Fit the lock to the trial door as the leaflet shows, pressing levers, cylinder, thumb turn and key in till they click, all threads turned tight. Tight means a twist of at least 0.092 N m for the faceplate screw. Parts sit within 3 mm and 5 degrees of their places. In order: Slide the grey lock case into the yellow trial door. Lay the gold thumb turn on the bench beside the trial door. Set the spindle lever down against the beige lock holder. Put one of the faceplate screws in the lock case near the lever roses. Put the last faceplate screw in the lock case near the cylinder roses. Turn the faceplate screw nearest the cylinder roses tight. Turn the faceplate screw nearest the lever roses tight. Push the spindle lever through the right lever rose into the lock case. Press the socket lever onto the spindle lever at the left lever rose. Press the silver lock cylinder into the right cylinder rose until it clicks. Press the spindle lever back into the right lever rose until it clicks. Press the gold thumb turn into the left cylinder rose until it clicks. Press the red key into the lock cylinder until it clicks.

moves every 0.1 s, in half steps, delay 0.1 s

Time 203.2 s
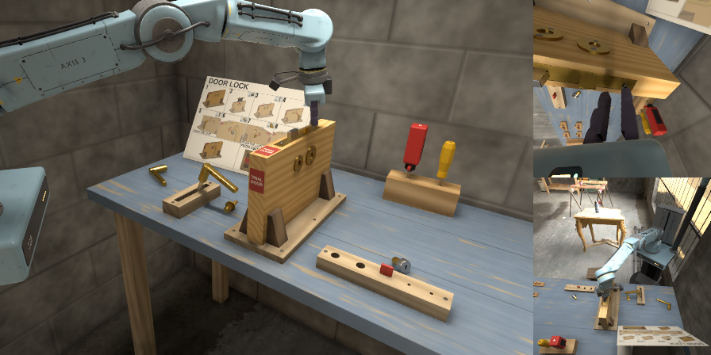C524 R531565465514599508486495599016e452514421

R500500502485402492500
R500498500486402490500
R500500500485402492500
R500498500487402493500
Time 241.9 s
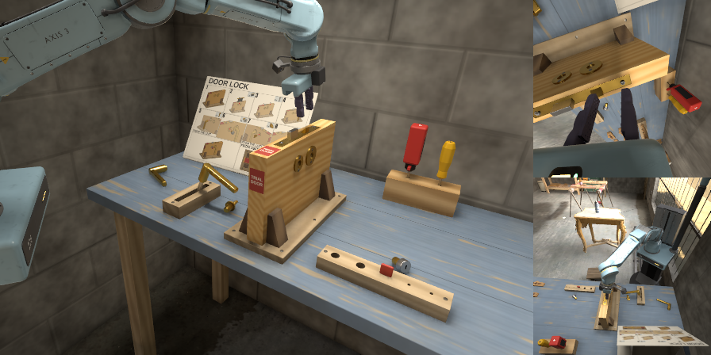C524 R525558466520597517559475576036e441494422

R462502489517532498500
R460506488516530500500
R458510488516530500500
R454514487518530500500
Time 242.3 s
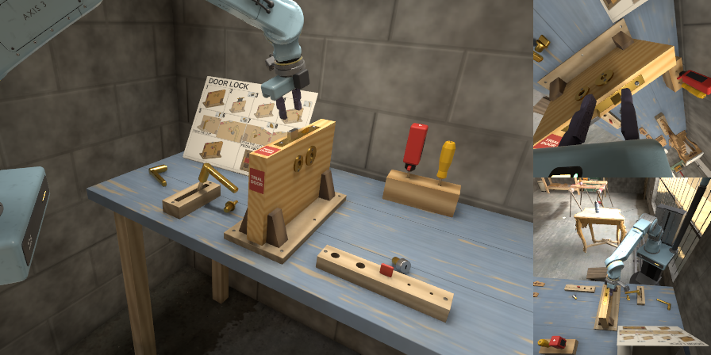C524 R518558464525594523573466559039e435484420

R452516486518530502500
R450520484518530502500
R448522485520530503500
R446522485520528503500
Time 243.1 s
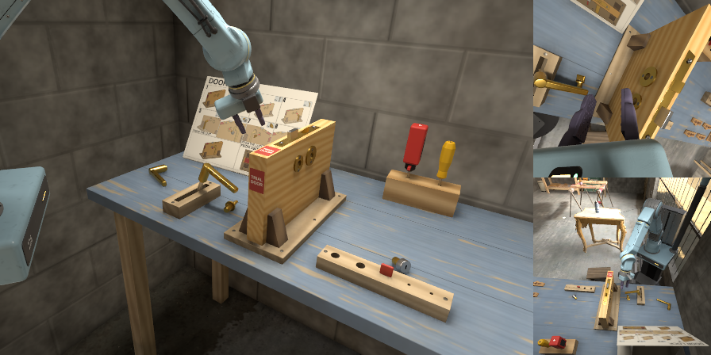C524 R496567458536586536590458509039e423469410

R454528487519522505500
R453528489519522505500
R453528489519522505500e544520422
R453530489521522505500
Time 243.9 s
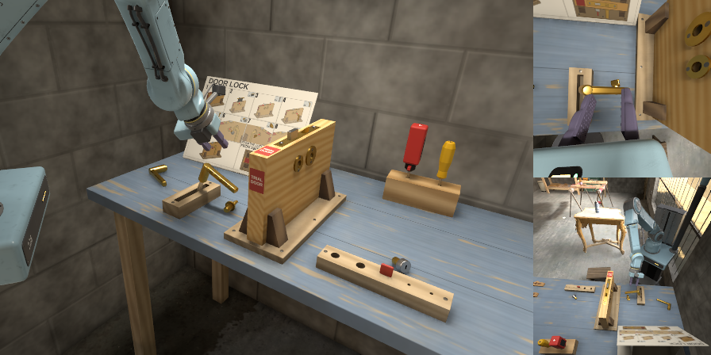C524 R474581453545575548588473461039e443480376

R460532494525522508500
R464532497527522509500
R467532498527522509500
R471530499526520511500
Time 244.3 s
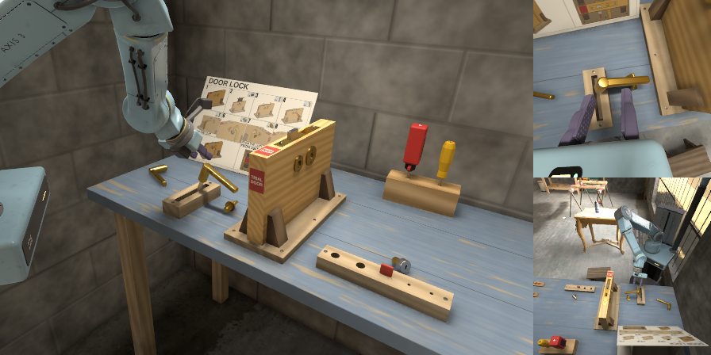C524 R465588452549568554580488442039e453496368

R475530500526520511500e544598465
R481528503528520511500e540606464
R484526506528520511500e534604471
R490522508528520511500
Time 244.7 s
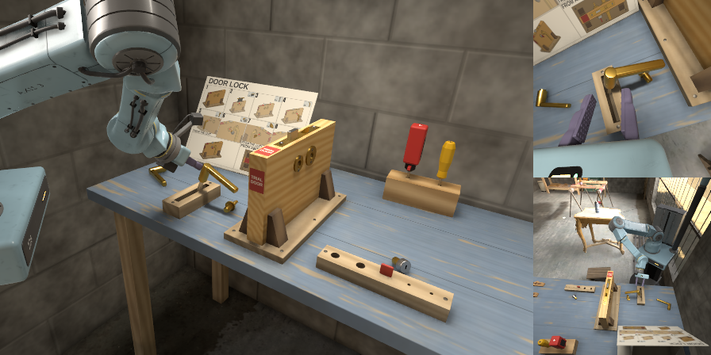C524 R461594452552562558572505431039e460512363

R493522511528518511500
R501522513528518513500
R507516514528516513500
R508510510520512509500
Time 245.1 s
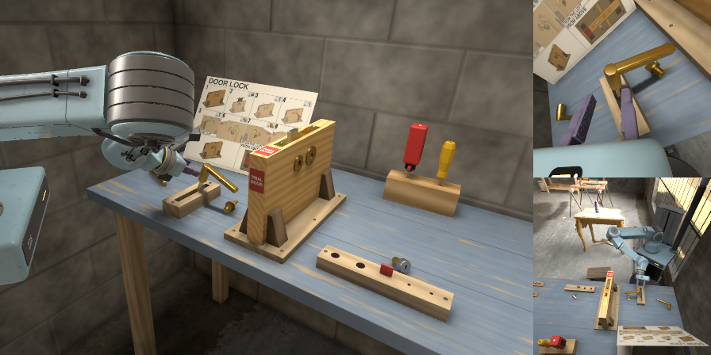C524 R459599454556554563560526424039e464532358

hold
R500502502
hold
hold
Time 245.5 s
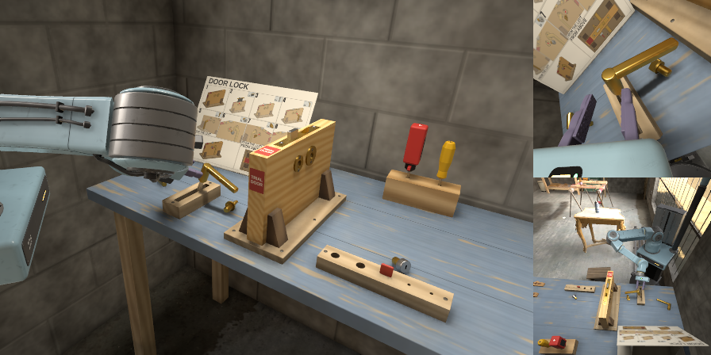C524 R460600456557551564554535424039e465539356

hold
R518516519
R535532535501498502500
R531528532
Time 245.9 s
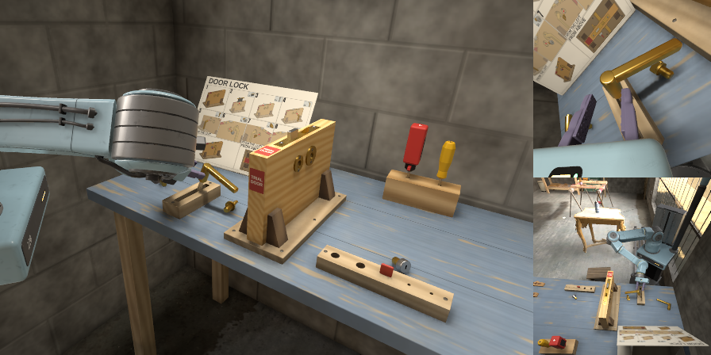C524 R464604460556551565554536424039e465542359

R517514516
R504504509
hold
R500498502
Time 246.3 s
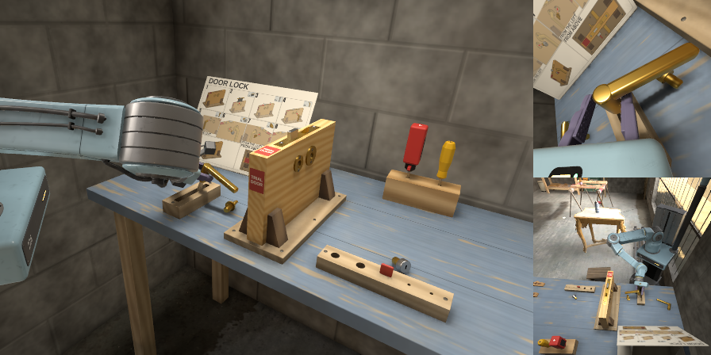C524 R466606462556551565555536425039e466543361

R500500500500500500461
R500500500
hold
hold
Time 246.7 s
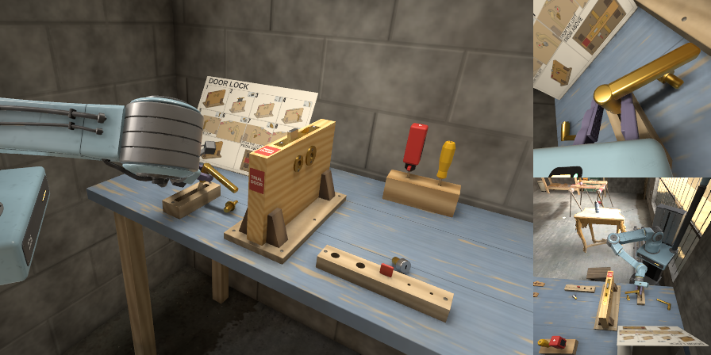C524 R466605462556551565555536425023e466543361

hold
hold
hold
hold
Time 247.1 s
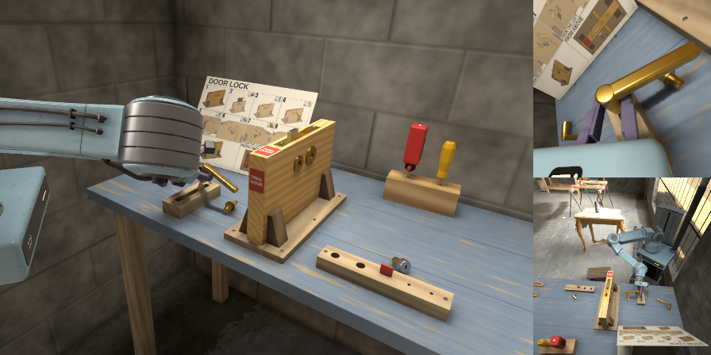C524 R466605463556551565555536425023e466543361

R515460489
R525428481
R520440484
hold
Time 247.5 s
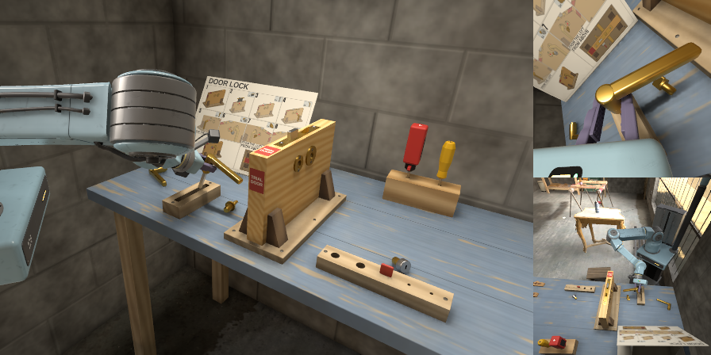C524 R469595460556551565554536425023e464532357

R502496500
hold
R497492497
R489458485503500505500
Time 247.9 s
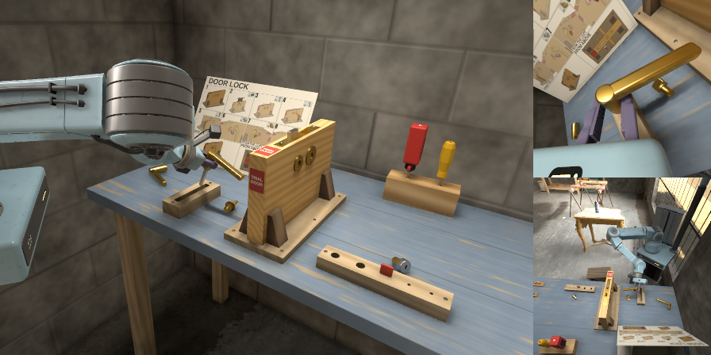C524 R469595460556551565555536425023e464531357

R480418470506500510500
R481402460509500515500
R490402458509500515500
R500402457509500515500
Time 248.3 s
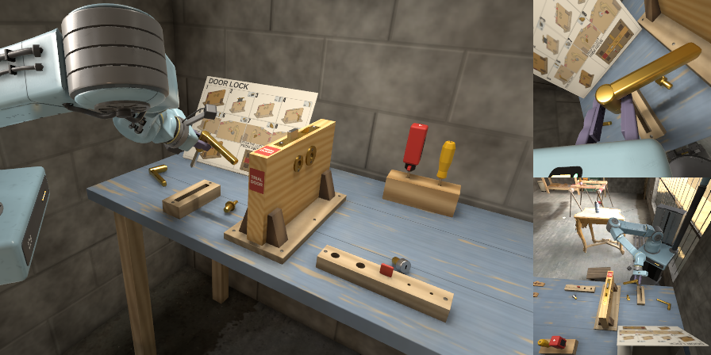C524 R466578453552552568551545426023e459518349

R509402455510500517500
R524408454512500519500
R537412451512500519500
R551422451512500519500
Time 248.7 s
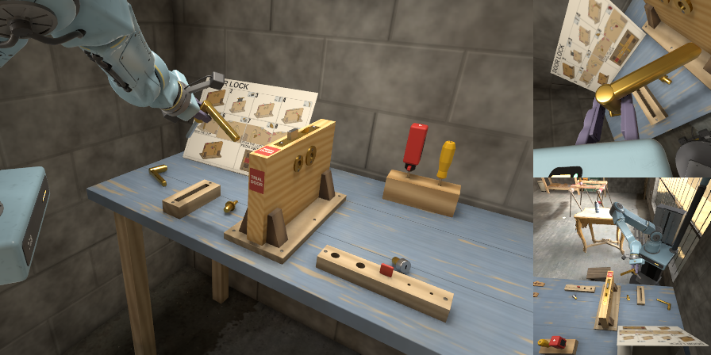C524 R470557443545553572544557431023e443497334

R563430452513500522500
R571444456514500520500
R576454461512500519500
R585464465514500520500
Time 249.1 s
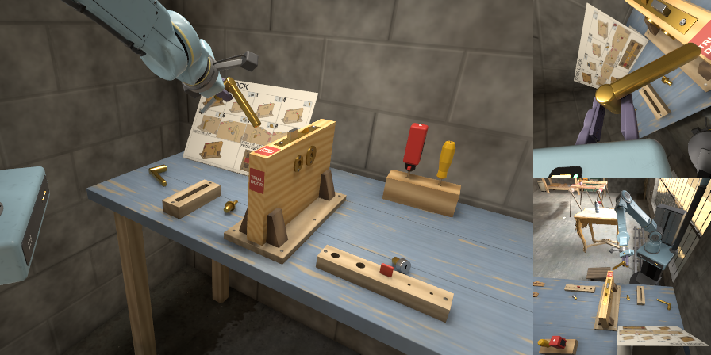C524 R483543433537552577535569437022e427480331

R594472468514500520500
R603486468514500520500
R605498474515500522500
R603514482515500522500
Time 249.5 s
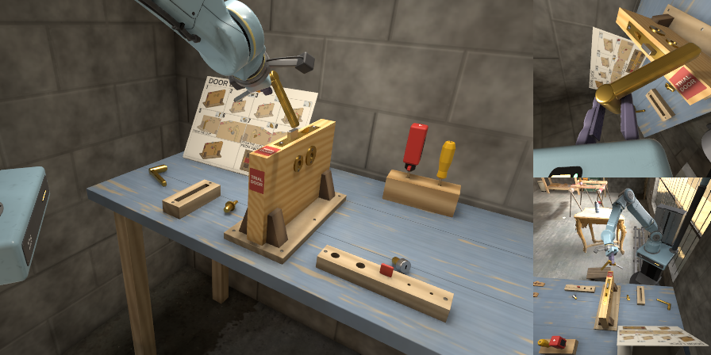C524 R504539426529549582524580444023e427474342

R604528488514500520500
R597540497514500520500
R594548504514502520500e578594525
R588560511514502520500
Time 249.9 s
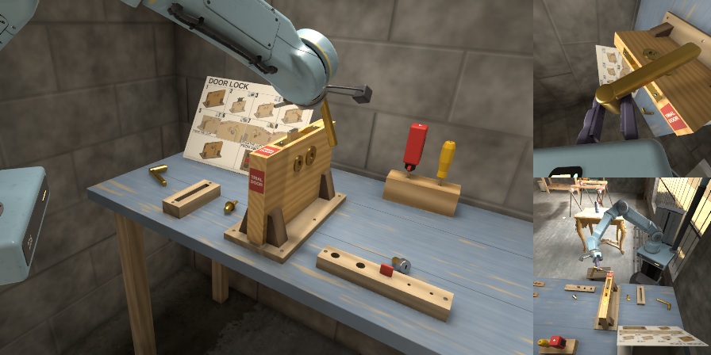C524 R526546424521544587510588453023e443487349

R580570518514502520500
R568578527512500517500
R558584533513500515500
R548590539513502515500
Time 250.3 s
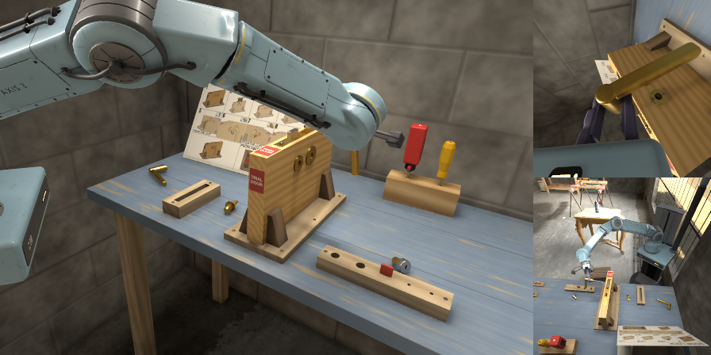C524 R543564429514538591496592462023e461517361

R539592543512502517500
R526586545511500515500
R518582544509500513500
R511568538508502508500
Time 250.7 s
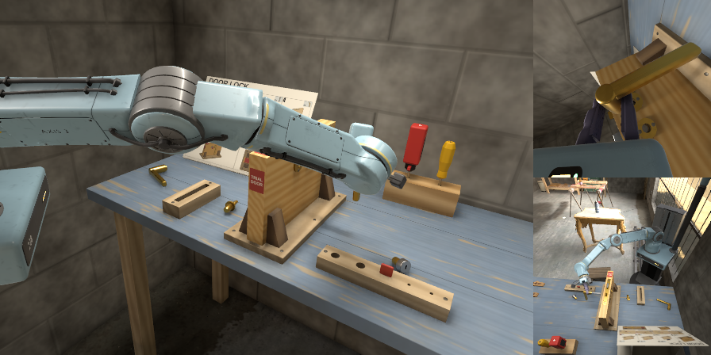C524 R549581437510533594486594468023e467536371

R507538520505502505500
R503508505
R500498500
hold
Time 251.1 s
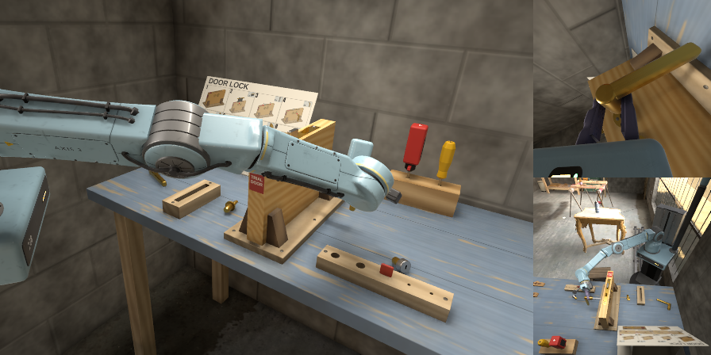C524 R550588441510531594482594471023e467549379

R498498501
R493494504501502502500
R486490505
R482492508
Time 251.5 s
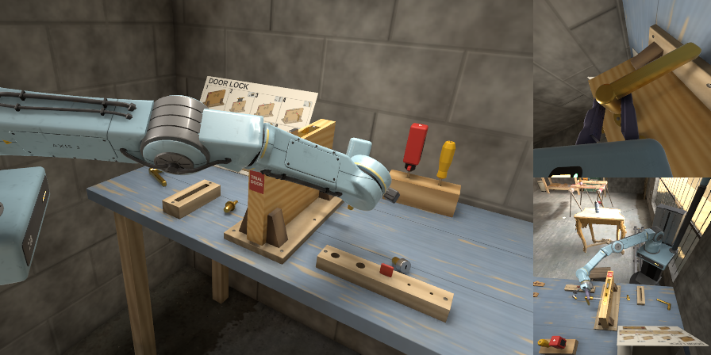C524 R548587442510531595481594472022e467545376

R482498508
R483500512
R481498512e498480481
R479498511e497480479
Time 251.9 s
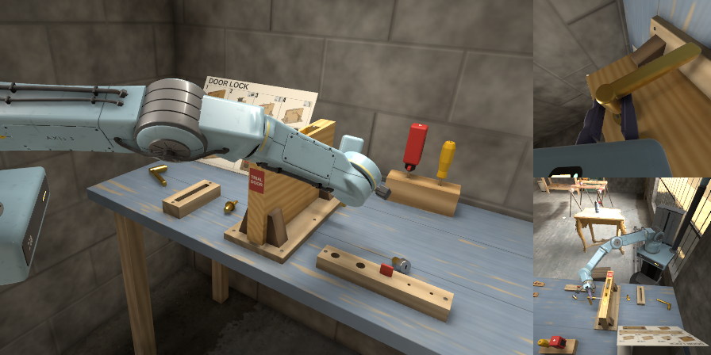C524 R544587444510531595481594471022e467540372

R476500513e497482481
R473500516
R471498518
R470498520
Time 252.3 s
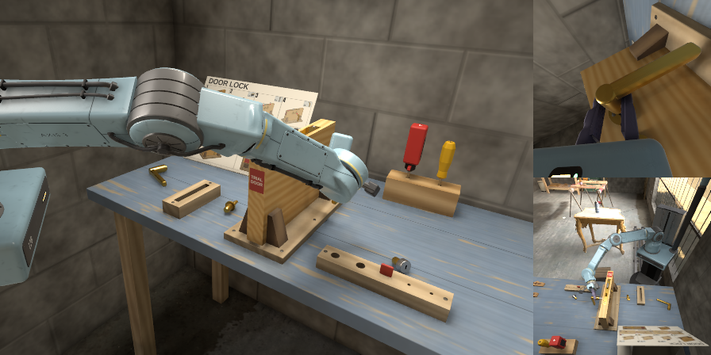C524 R540587447510531595481594472023e466537369

R473500516
R485498509
hold
R500500500
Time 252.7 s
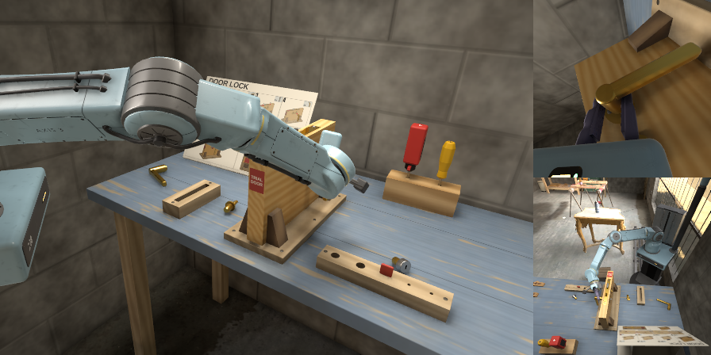C524 R535587450510531595481594472023e466533367

hold
hold
R500500500498498500500
R498500501
R493500504
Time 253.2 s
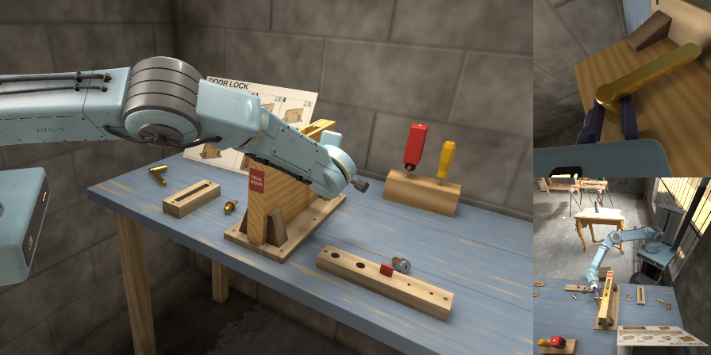C524 R535587450510532594481594471023e466533368

R491500504
R495500503
hold
hold
R493500504
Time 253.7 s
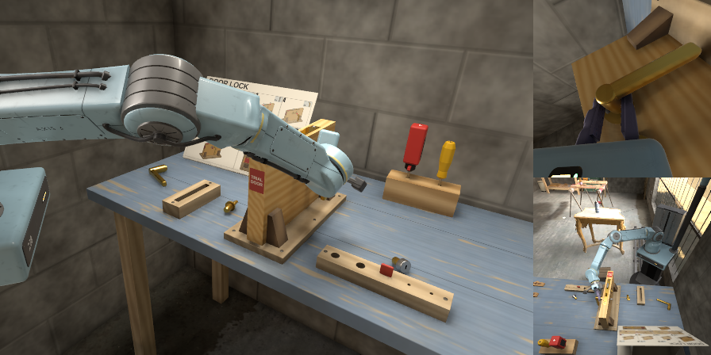C524 R534587451510531594481594471023e466532367

R485500509
R481500512
R476500515
R476500515
